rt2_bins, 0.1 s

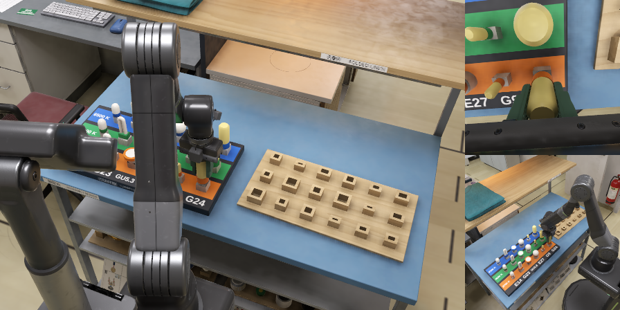R 468 90 953, 0 0 -100, -1 -100 0, 32. Base. Camera -411 -335 1997, 66 25 -71, 36 -93 1

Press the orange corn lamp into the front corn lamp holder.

0 128 128 123 128 128 128 203 128 128 128
